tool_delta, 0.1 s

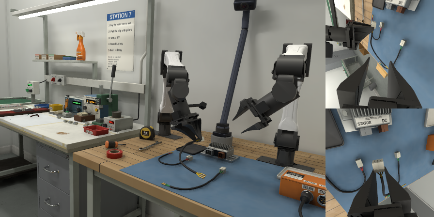R 141 249 952, 34 90 -26, 72 -43 -55, 22. L 259 169 836, -69 65 31, 53 75 -40, 46. Camera 1146, 1 15 99, 100 -4 0

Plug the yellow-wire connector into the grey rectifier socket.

R503498505516500500490
